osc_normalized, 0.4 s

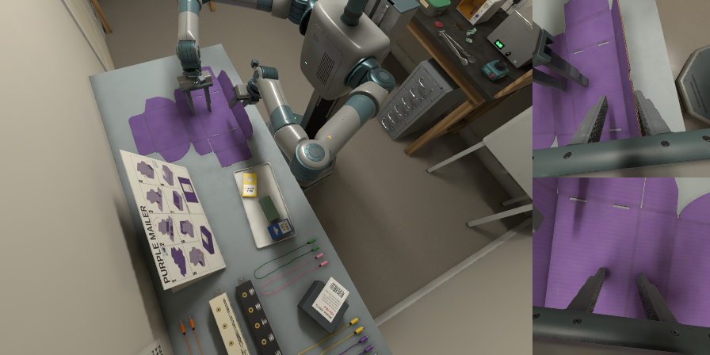R 609 -145 18, 6 26 -96, 99 -13 3, 59. L 473 -64 72, 20 -40 -89, -95 13 -27, 51. Base. Camera 815 545 960, -28 -27 -92, -85 52 11

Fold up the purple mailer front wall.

[0.000, 0.000, -0.003, -0.009, -0.014, -0.009, 0.06, 0.269, -0.015, -0.015, -0.165, -0.011, 0.031, 0.21, 0.000, 0.000, 0.000]
